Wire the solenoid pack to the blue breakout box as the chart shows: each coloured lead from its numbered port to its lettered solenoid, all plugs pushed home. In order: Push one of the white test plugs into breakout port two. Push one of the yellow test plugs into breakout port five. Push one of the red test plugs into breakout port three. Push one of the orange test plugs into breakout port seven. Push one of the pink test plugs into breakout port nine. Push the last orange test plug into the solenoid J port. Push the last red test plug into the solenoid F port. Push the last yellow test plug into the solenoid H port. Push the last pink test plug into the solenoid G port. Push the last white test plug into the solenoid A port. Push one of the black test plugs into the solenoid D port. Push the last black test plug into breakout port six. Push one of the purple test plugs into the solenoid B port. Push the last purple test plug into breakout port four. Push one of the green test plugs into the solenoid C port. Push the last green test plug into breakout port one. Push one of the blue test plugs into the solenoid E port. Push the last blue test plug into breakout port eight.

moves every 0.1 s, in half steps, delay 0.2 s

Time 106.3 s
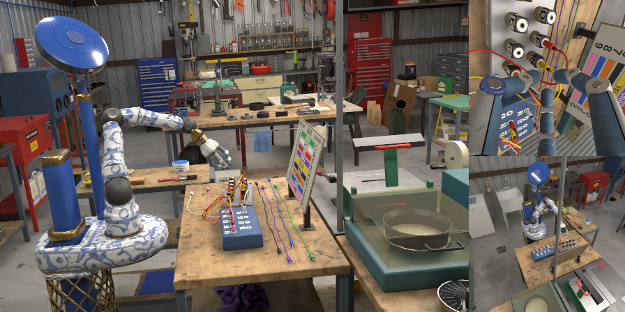C515 R479644732559581506577447464021t500482646i516509647m484510647e363580715

R464522543553530537500
R467526543550530541500
R468534545549532544500
R470538544546532546500
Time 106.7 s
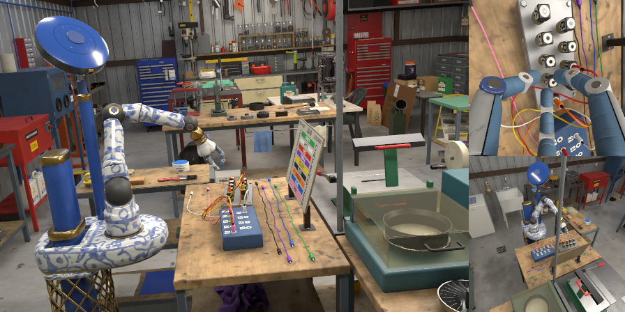C515 R469648743537587532572494431020t500482646i516509647m484509647e369573707

R469542547545530548500
R470548549541528550500
R471556550541528553500
R473566554537528555500
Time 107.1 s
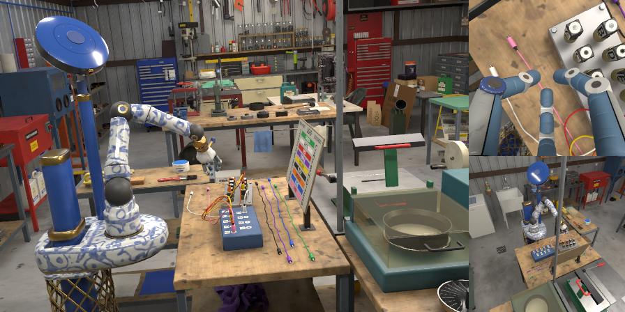C515 R462657754516583553548541422020t500482646i516509647m484509647e379573706

R474572556533526552500
R479574553526520543500
R484570545517512532500
R490560535511508519500e525552546
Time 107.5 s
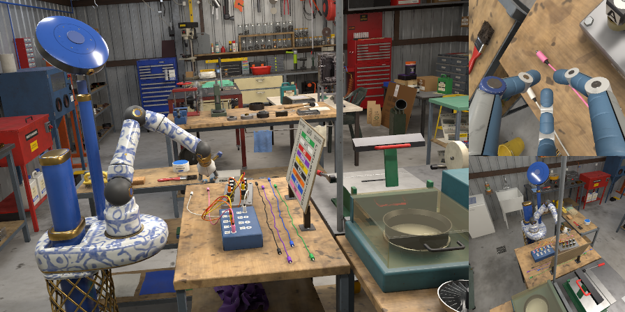C515 R456672766499571570514570430020t500482646i516509647m484509647e391581715

R495544523508504510500e507546542
R495524512e501530527
R499508503
hold
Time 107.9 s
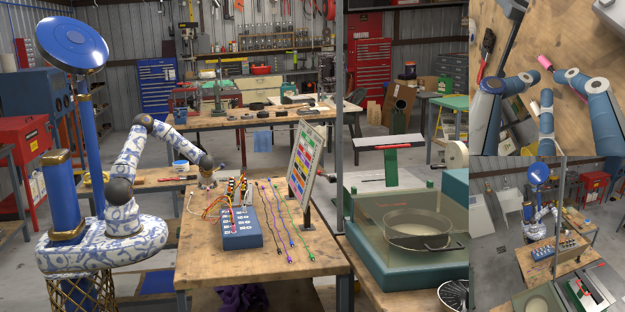C515 R454681772494567574505574433020t500482646i516509647m484509647e394590723

hold
R500504504
R500506512
R499510519
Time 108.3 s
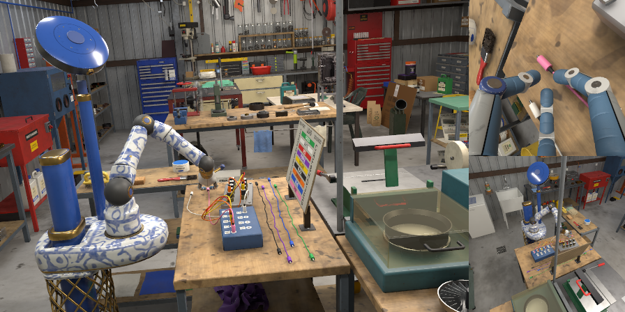C515 R454682773494567574505575434020t500482646i516509647m484509647e394591723

R500512521
R500516521
R499518519500498500500e496524518
R499518514e494528522
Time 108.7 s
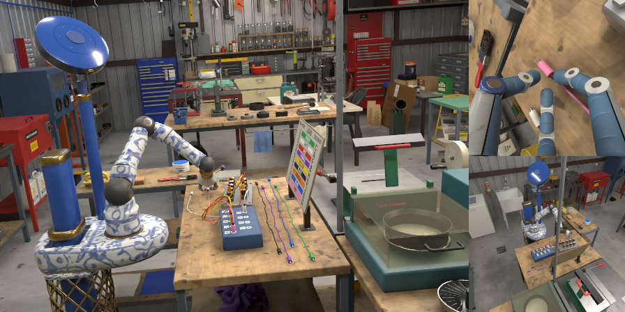C515 R454685777494567574505575434020t500482646i516509647m484509647e394594726

R500518509e493526520
R500516504
R499512503
hold
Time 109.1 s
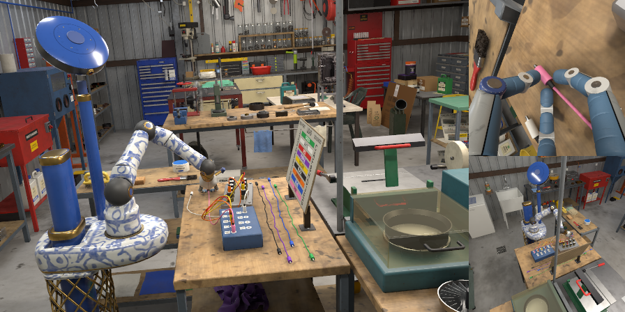C515 R454688779493567574506575434018t500482646i515507646m485508646e393599730

hold
Ri501505501m500504501
hold
Ri489497499m510497500
Ri482493490m517493491
Ri484494491m515494492
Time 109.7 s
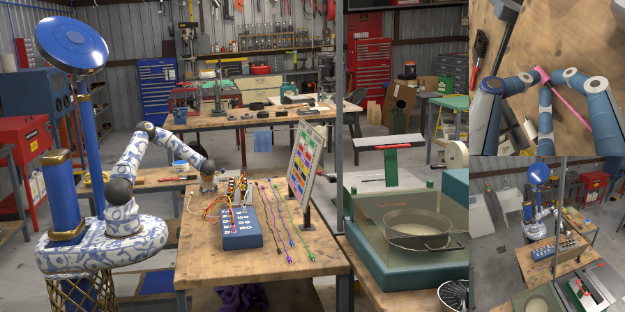C515 R454689779493567574506575434016t500482646i514505646m486506646e393599730

Ri490497493m510498494
Ri490500495m509502496
hold
hold
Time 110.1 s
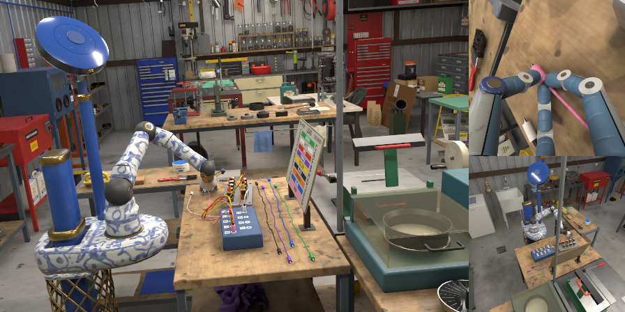C515 R454689780493567574506575434008t500482646i508502643m491502644e393600730

Ri491499495
Ri491498495
hold
hold
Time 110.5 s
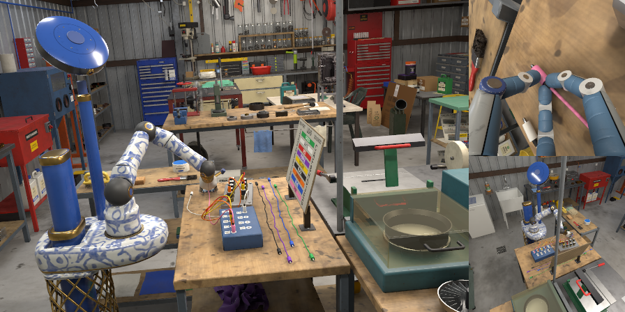C515 R454689780493567574506575434008t500482646i508503643m490503644e393600730

Ri483493489m517493489
Ri483493488
Rm517494489
Ri483497490m517497490
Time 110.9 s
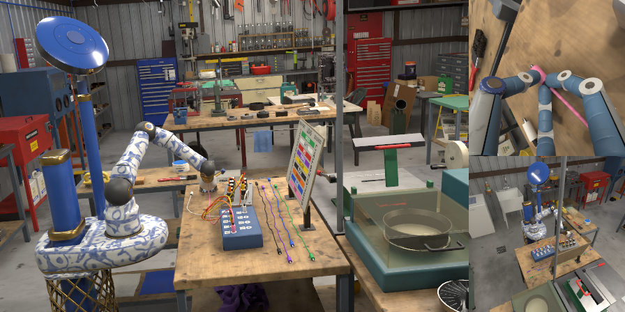C515 R454689780493567574506575434008t500482646i508500643m491501643e393600730

hold
hold
hold
hold
hold
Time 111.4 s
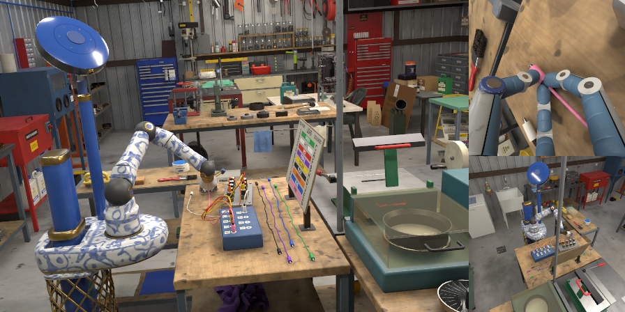C515 R454689780493567574506575434008t500481646i508500643m491500643e393600730

R500488500493496488500
R500476500485492476500
R499468498479486466500
R502460495473482460500
R505450488469480456500
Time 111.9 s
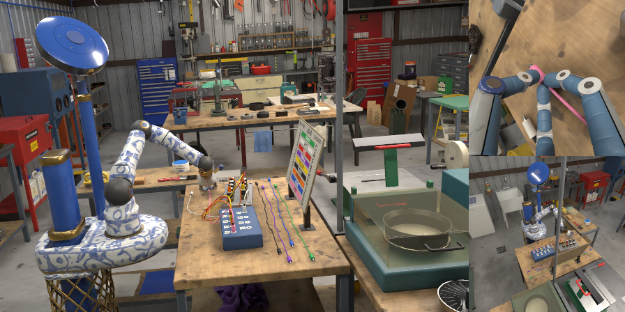C515 R454685779500574567521566428008t500481646i508500643m491500643e386596729

R506444485465476453500
R509440479460474453500
R512438473459472454500
R515434464456472458500
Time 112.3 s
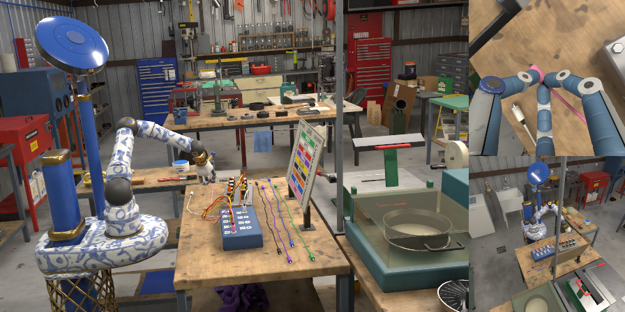C515 R456674775518586548552533421008t500481646i508500643m491500643e371593728

R517432456454472459500
R521430447452472463500
R525428438451474465500
R534428429449474466500
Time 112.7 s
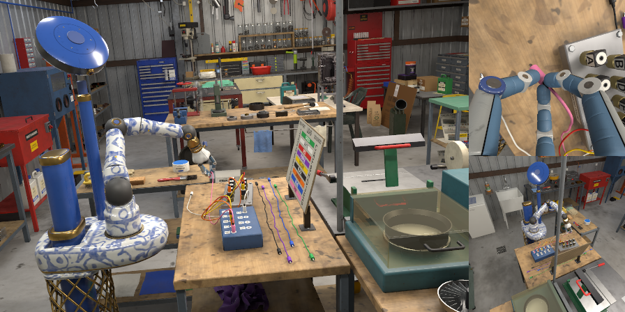C515 R460660765537590525572489431008t500481646i508500643m491500643e360593727

R540428419447474470500
R546434413450476475500e494510506
R553446409452480479500
R561480416458484482500
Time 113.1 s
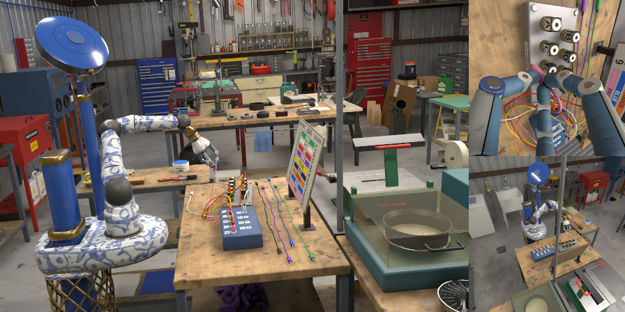C515 R468644748555584502576451457008t500481646i508500643m491500643e356594726

R565514427464486485500
R551544451477492492500
R529564475489498497500
R513562491
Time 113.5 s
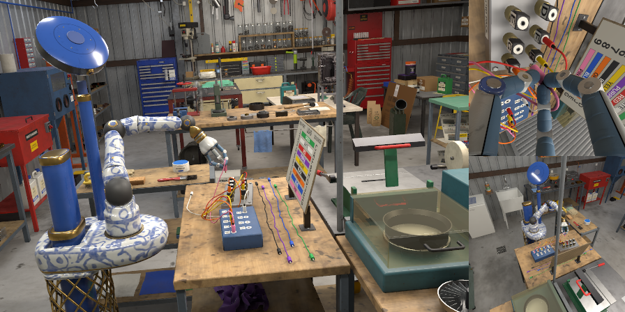C515 R481646732564576488573435479008t500481646i508500643m491500643e361596729

R504548495499500498500
R501526497
hold
R500502500
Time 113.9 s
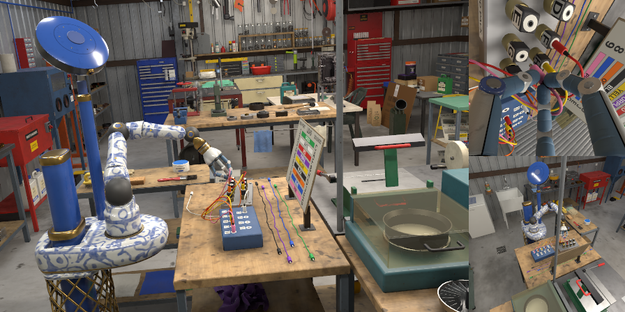C515 R483656731564575486573434480008t500481646i508500643m491500643e363599731

hold
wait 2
R499508498
R497518499499500498500
R497520499
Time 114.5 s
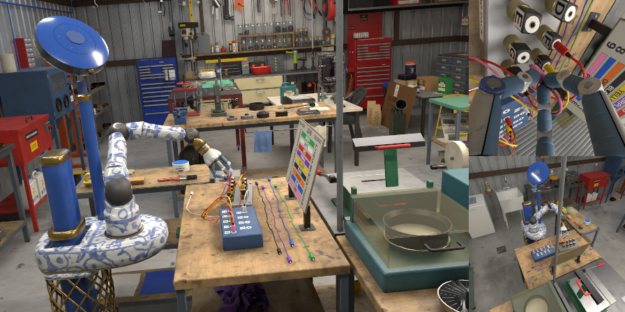C515 R483656731564575486573434480008t500481646i508500643m491500643e363599731

R499516498
R501512497
R500510500
R498508501
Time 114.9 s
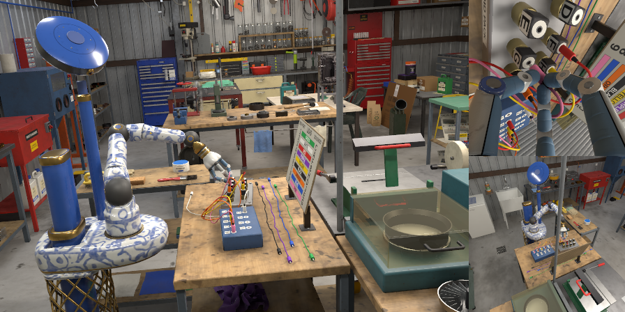C515 R483660731565575486572433480008t500481646i508500643m491500643e362601732

R498508501
R500508500
hold
hold
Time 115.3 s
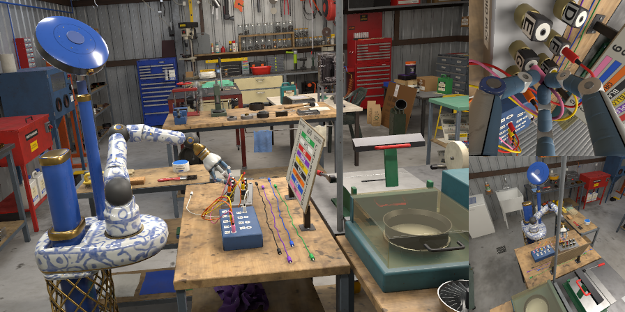C515 R483661731565574486572433480008t500482646i508501643m491501643e362601732

hold
R498510501
R498514501
R496518500
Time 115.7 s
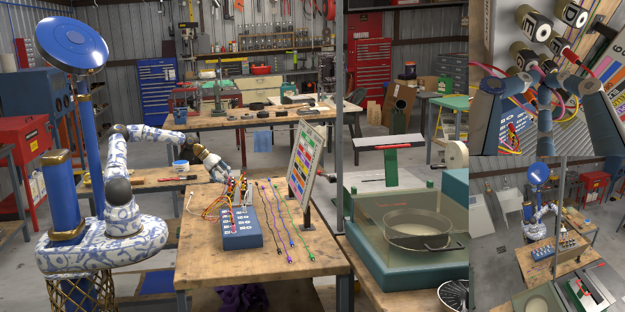C515 R483662731565574486572433480008t500482646i508502643m490502643e362601733

R497522499
R498524501499500503500
R498522501
R498520501
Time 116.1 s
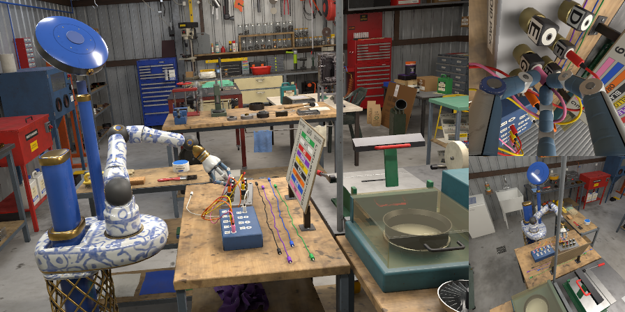C515 R482664731566574486571433480009t500482646i508504643m490505643e362602733

hold
hold
Re509488495
Re518460479
Re527444467
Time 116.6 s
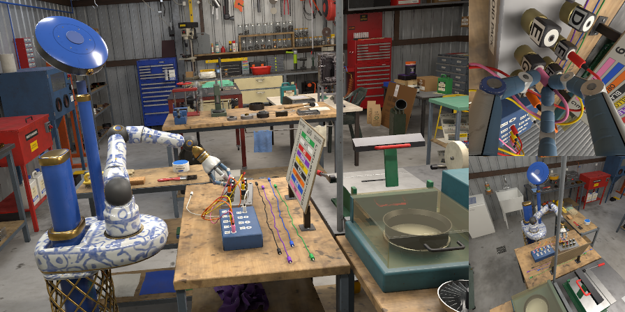C515 R482664731566574486571433481010t500482646i508506644m490507644e362601733

Re531444465
Re533450465
R503518501499498503500e533456465
R503516501e534460467
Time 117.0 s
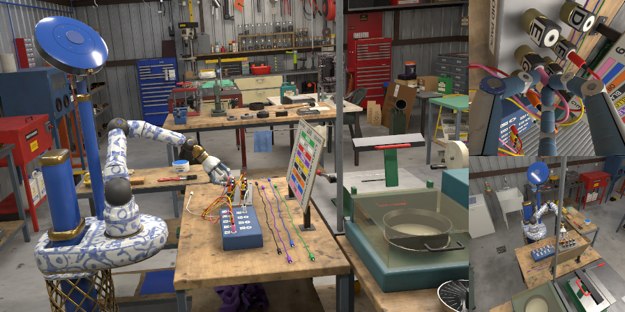C515 R482664731566574486571433480010t500482646i508507643m490507644e367589725

Re534464467
Re537468468
R505508502i510503504m493502504e532474471
R509496500i511503504m492502504e521482479
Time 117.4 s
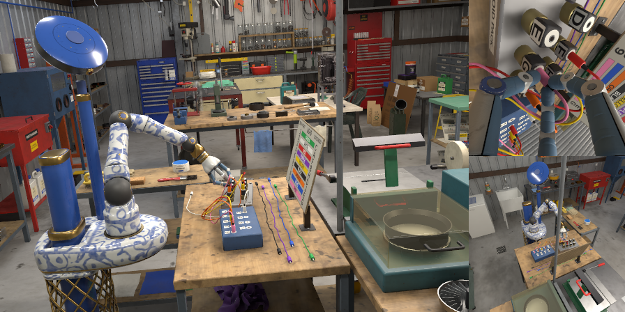C515 R482664731566574486571433481011t500482646i507507643m490507644e373581717

R509490500i513504505m491503505e511490487
R506490499i507502502e507492492
R493480499i500501500m500501500
R481462503i497499499
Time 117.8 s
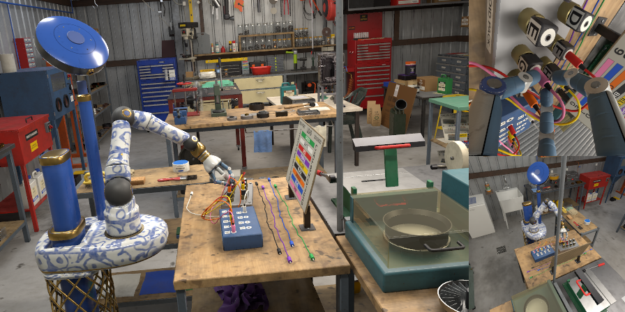C515 R483663731565575486572433481022t500482646i518509647m483509648e375579714

R465442508504502500500m503499498
R449428512510504501500
R439430518522510506500
R430442523541520512500e483454411
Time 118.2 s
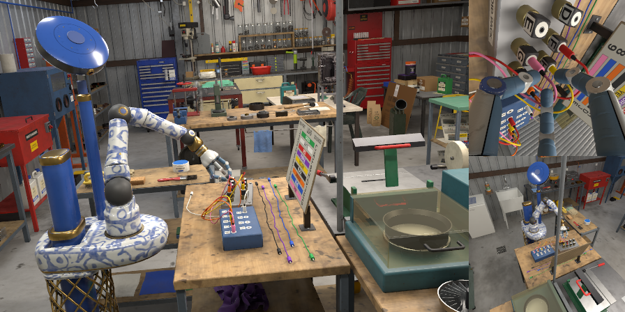C515 R477653732565575488572434479021t500482646i516509647m484509647e369573706

R432464522552526519500e496458406
R440490519556530524500e507468418
R446508523556532526500
R450518521555530529500
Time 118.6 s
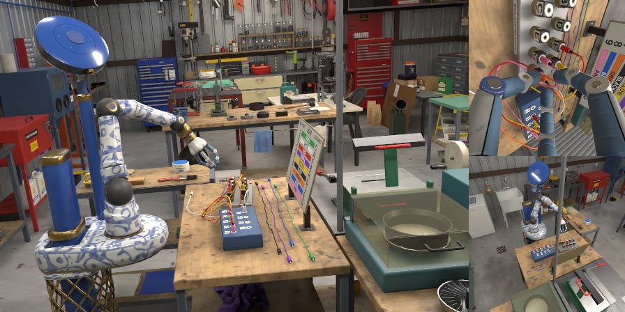C515 R462643737555583504573454450020t500482646i516509647m485509646e367564687

R452526517554530532500
R457530517552532535500
R459534520549530539500
R458540523547528540500
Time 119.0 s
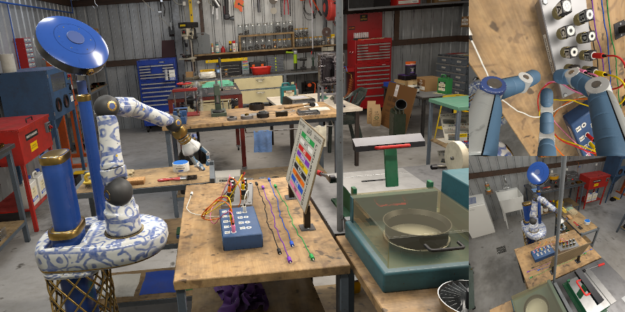C515 R451648742539587529563497423020t500482646i516509647m485509646e372560673

R461544524547530543500
R462550526546528546500
R464556529543526545500
R469562531538524543500
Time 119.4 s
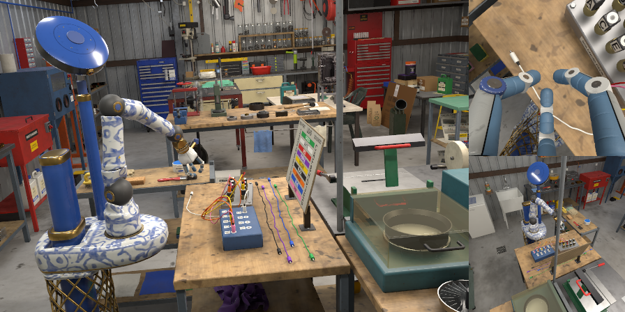C515 R441657748521583552538542418020t500482646i516509647m485509646e384560665

R473564533533520539500
R478566535527514533500
R484562534521510525500
R490552528512506514500
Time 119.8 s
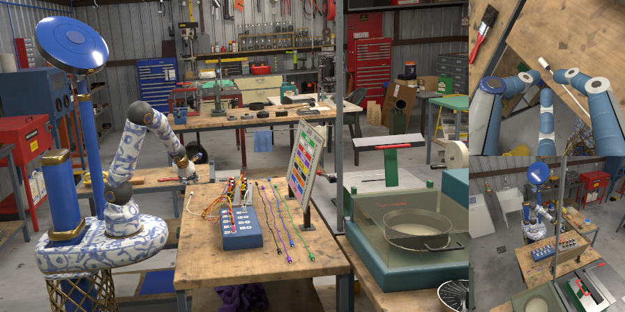C515 R435671756507572569507569428020t500482646i516509647m485509646e424576650

R495536521506502506500
R499516510
hold
hold
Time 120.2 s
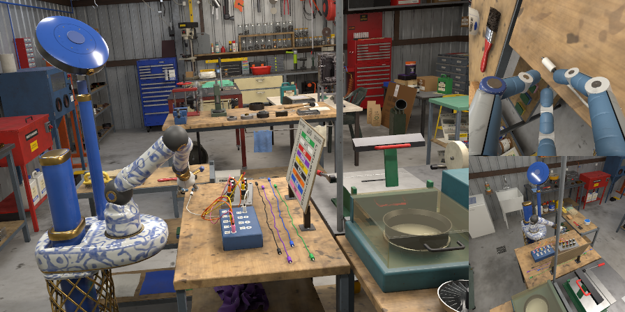C515 R432681761503567574497574433020t500482646i516509647m485509646e440592648

hold
R503500496i498499499m501500500
R502500492t500504498i494497497m506497497
R503500494t500501500i499500500m501500500
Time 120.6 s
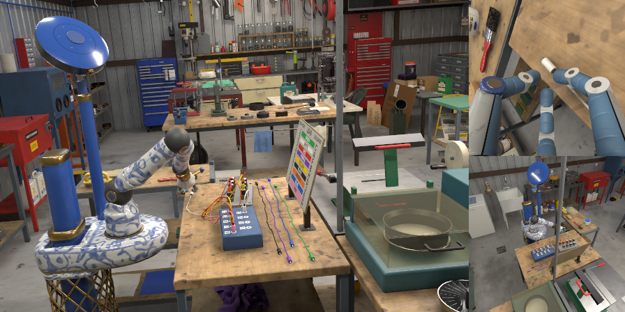C515 R433681761503567574497574433020t500482646i516509647m485509646e440592648

R501500497t500503499i495497498m505497498
Rt500506497i491495495m509495495
Rt500499501i502501501m498501501
hold
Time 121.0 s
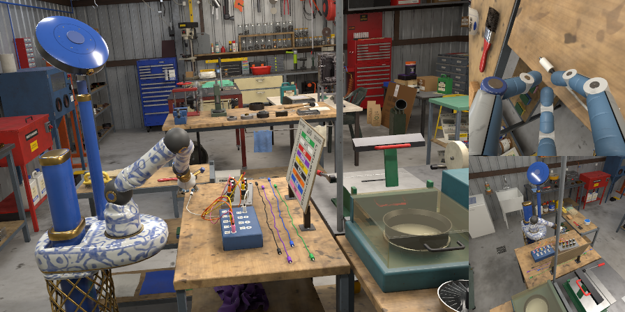C515 R433682760503567574497574433012t500485645i512507645m488507645e440592647

hold
hold
hold
R501504506
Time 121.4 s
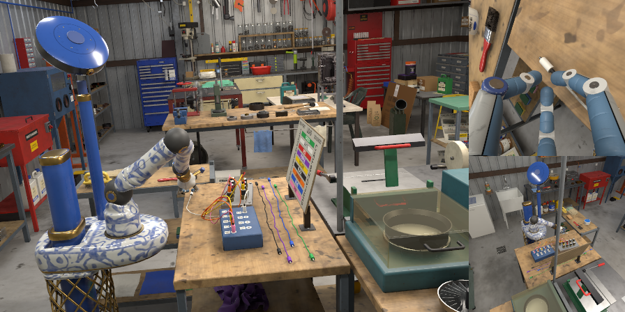C515 R433682760503567574497574433016t500484646i514508646m486508646e440592647

R501510513
R501518518
R502522520
R502522517
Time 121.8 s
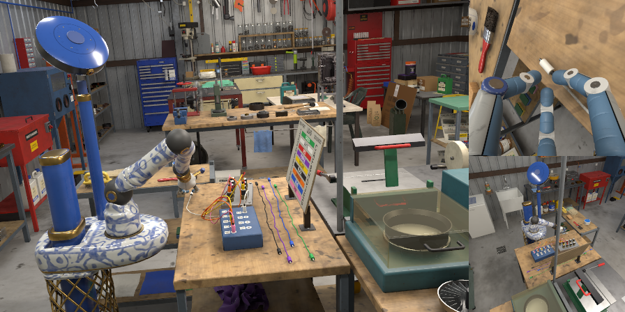C515 R433684762503567574497574433017t500483646i514508646m486508646e442595649

R502522512
R501518506
R499514503
hold
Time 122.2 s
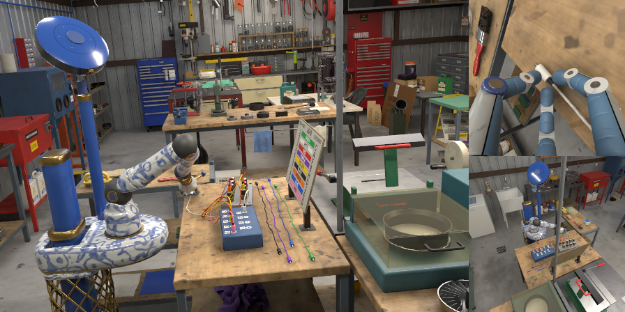C515 R433689765503567574497574433017t500483646i514508646m486508646e446601652

R500502500
R500500500
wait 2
R500504500
R500508500
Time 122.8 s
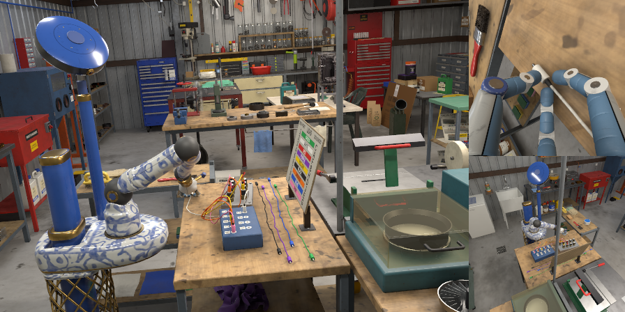C515 R433690765503567574497574433017t500483646i514508646m486508646e447602653

R500506500
hold
Ri501502501m499503501
Ri501503501
hold
R500506500i501504501m499504502
R500508500
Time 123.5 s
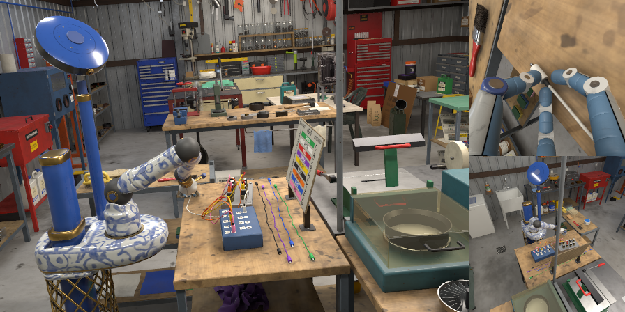C515 R433691765503567574497574433016t500483646i514507646m486506646e448603652

Rm498505502
Ri501506502m498507502
Ri501507502
Ri501508502m497508503
Ri489497498m511496497
Ri482493490m518493489
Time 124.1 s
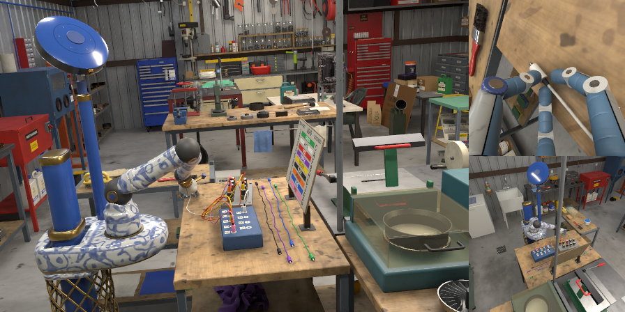C515 R433691765503567574497574433015t500483646i515505646m486505646e448604652

hold
Ri491498494m511496493
Ri492500496m509498495
Rm509498495
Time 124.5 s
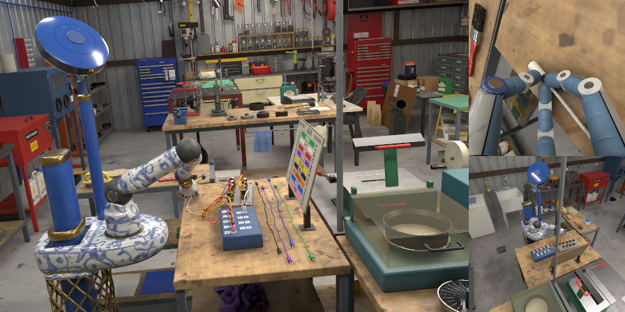C515 R433692765503567574497574433005t500483647i508501643m493501642e448605652

Ri491500496m510497494
R500500500m509496494
Rt500501499
Ri492500497
hold
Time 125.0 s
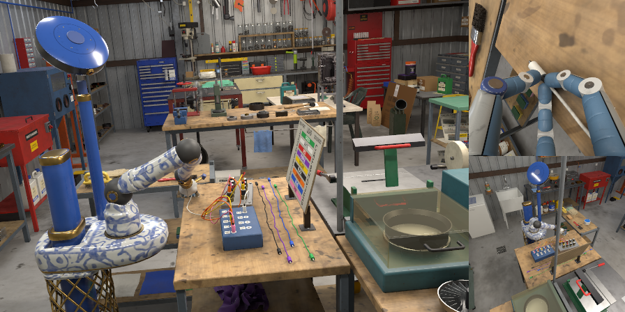C515 R433692765503567574497574433005t500483647i508501643m493501642e449605652

hold
Ri483495488m517495489
Ri482495488
hold
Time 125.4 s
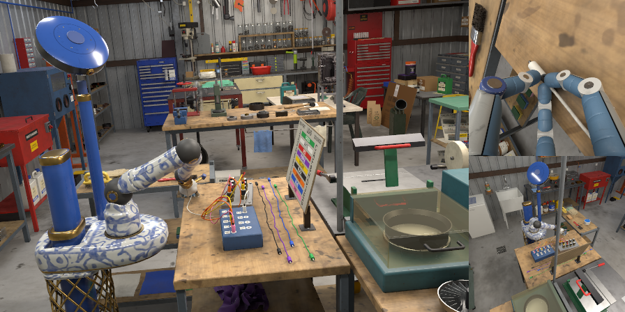C515 R433692765503567574497574433005t500482646i507501643m493500642e449605652

Ri483497489m515497490
Rm515498491
hold
hold
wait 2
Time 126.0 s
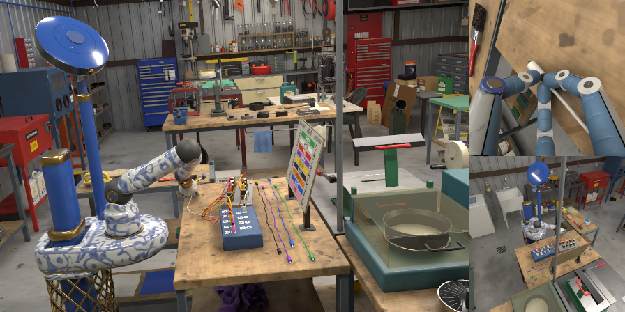C515 R433692765503567574497574433005t500482646i507499642m494499641e449605652

R500488500t500501500i510510505m489511506
R500476500i511512506m487513507
Ri512513506m485514507
R500494500i505506502m493506503
Ri499500500m500499500
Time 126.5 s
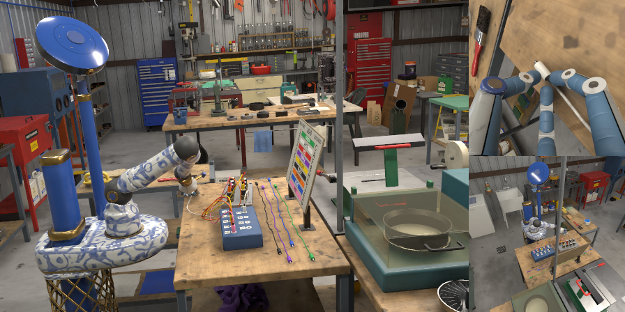C515 R433689765503567574497574433020t500483646i516509647m484510647e446601652

Ri497497499m503497499
Rm503497499
R503498501
R505496504
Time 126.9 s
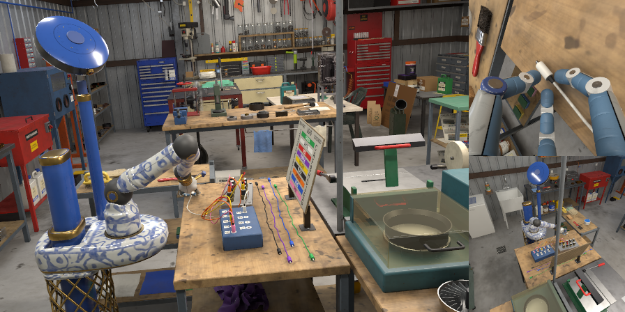C515 R433688765503567574497574433020t500483646i516509647m484510647e446601652

R503496505
R505498504
R504502503
R501506502
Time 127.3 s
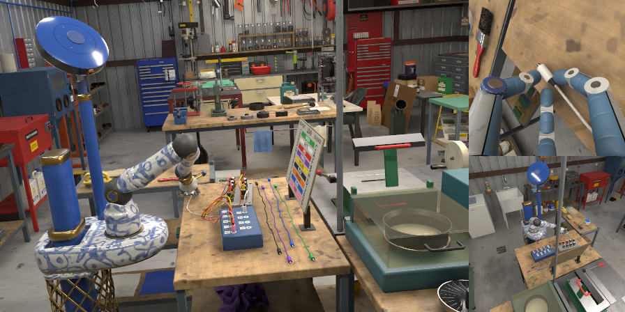C515 R434688766503567574497574433019t500483646i515509647m485509647e446600653

R500506500
hold
hold
hold
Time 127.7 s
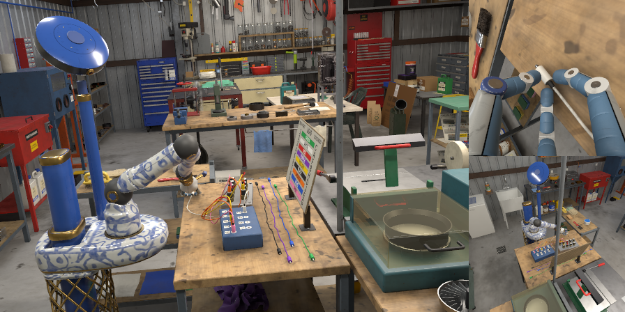C515 R434689766503567574497574433019t500483646i515509647m485509647e447601654

R500504500
R500508500
hold
hold
hold
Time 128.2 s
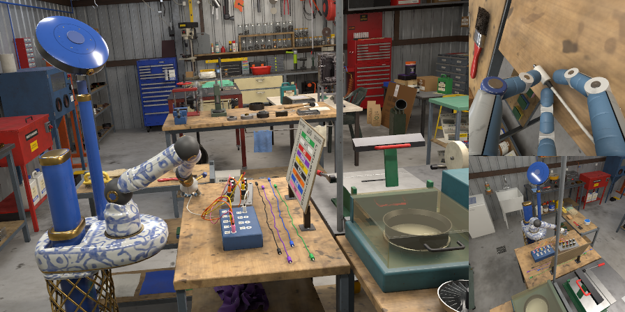C515 R434690766503567574497574433019t500483646i515509647m485509647e447602654

R500504500
R500508500
R500508500
hold
Rm500503501
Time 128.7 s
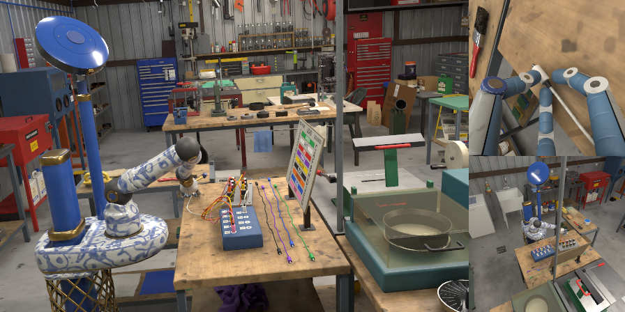C515 R434691766503567574497574433017t500483646i515506646m485506646e448603653

Ri499504500m500504501
Ri490497499m511496498
Ri482493490m518493490
Ri484493491m516493490
Ri488495491m512495491
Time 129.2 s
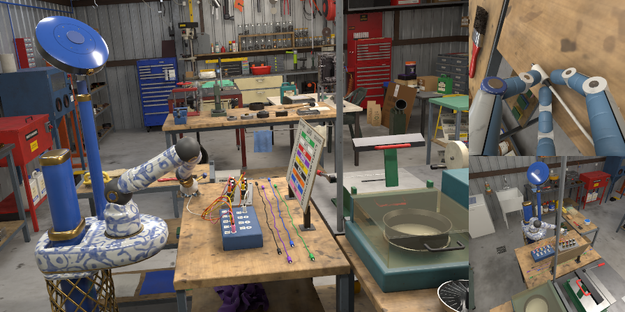C515 R434691766503567574497574433011t500483646i511505646m489505645e448603653

Ri489499494m511499494
Ri490500495m510501495
Ri490501496m510501496
hold
